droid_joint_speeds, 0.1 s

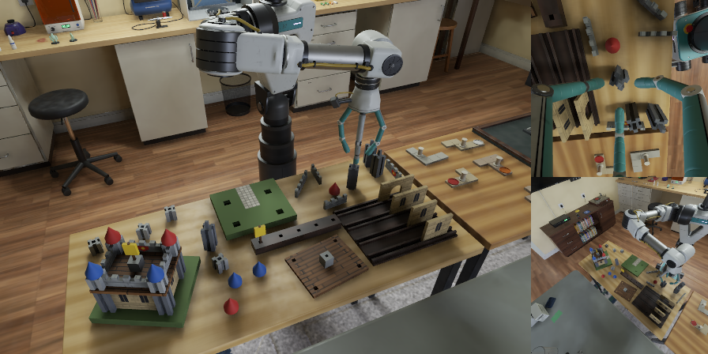R joints 110 29 -104 103 -79 81 119, 459 -21 123, 0 0 -100, -68 73 0, 52, tips 0 -32 200, 28 16 200, -28 16 200. Torso joints 275. Base. Camera 1082 -665 720, -69 38 -61, 51 86 -4

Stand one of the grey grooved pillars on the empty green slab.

[-0.10, 0.06, -0.03, 0.02, -0.04, -0.08, -0.04, 0.72, 0.000, 0.028, -0.001, -0.018, -0.015, -0.001, 0.017, -0.011, 0.000, 0.000, 0.000, 0.000, 0.00]
